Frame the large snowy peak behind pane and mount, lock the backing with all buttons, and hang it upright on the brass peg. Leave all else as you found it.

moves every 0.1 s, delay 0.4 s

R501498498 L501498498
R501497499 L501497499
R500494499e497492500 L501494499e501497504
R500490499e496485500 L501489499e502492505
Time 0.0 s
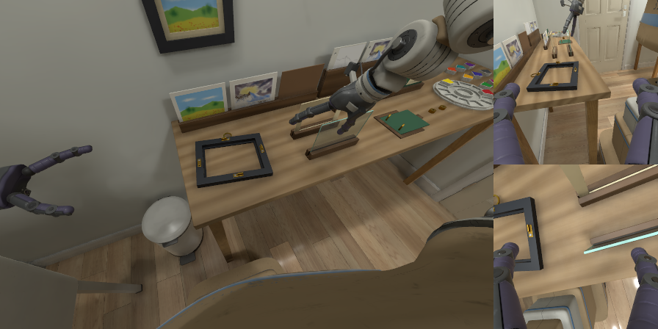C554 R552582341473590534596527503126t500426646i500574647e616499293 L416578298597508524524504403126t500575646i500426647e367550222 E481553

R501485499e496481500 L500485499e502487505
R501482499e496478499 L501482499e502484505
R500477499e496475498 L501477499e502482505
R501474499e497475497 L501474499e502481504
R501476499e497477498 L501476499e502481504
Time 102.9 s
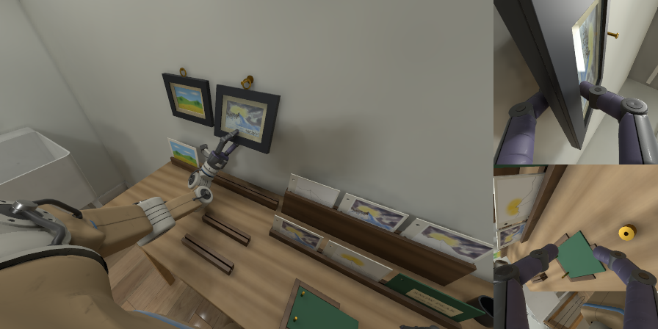C540 R583625259468574559513565425039t500472646i500528647e632560170 L495578384562426528460440431006t500510643i500488646e443598311 E531539

L501504505487500508500t500517502i500482499
L503505504487500508500t500510502i500484500
L505507502487500508500i500490500
L505510501488500507500i500500501
L503512498489500507500t500512500i500493500
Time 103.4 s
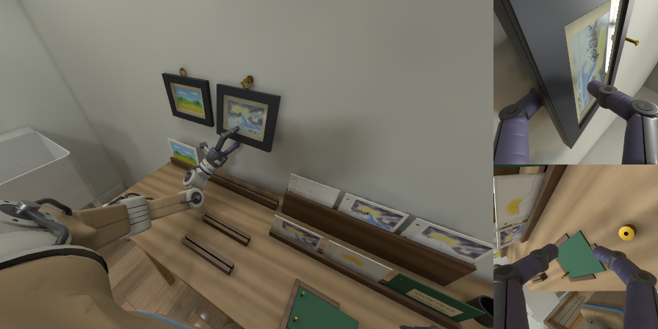C540 R583625258468574559513565425039t500472646i500528647e632560170 L496579388568438540466426443035t500526645i500474646e430595312 E531539

L497513493490500506500i500494501
L488510484493500504500
L477504471
L469499461
L466497457
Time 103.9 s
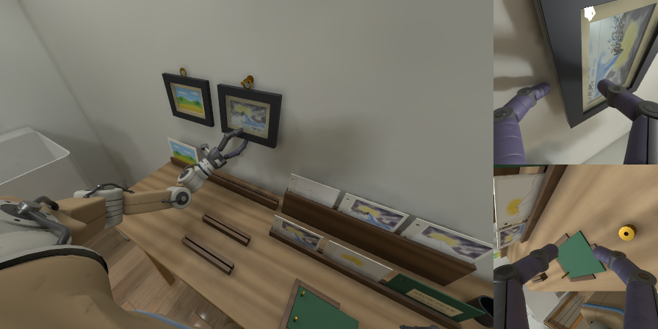C540 R583625259468574559513565425039t500472646i500528647e632560170 L498585389575459552477411461059t500537646i500461646e416588313 E531539

L466497457
L467497459
L471497465
L479497473
L487498482
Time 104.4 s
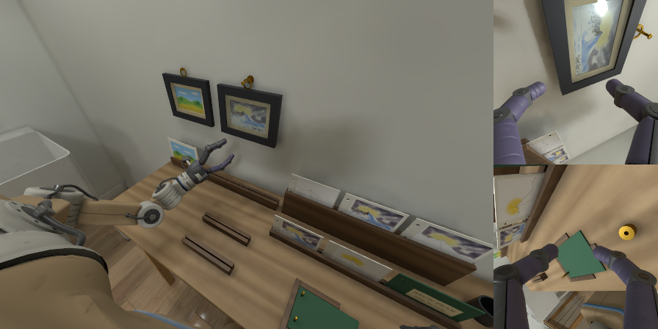C540 R583625259468574559513565425039t500472646i500528647e632560170 L484588371576464554480408466069t500543646i500457647e398580306 E531539

L494498492
hold
hold
hold
hold
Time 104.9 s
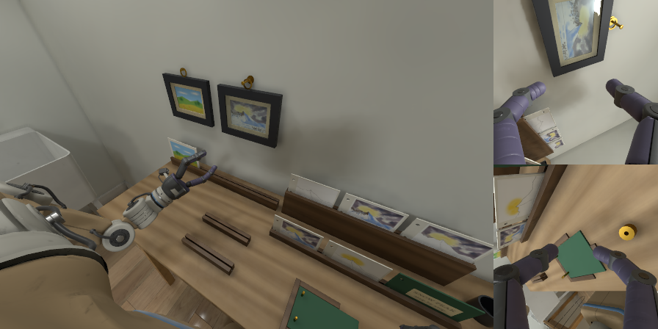C540 R583625259468574559513565425039t500472646i500528647e632560170 L472588356576464554480408466070t500543646i500457647e389572300 E531539

hold
hold
hold
hold
hold
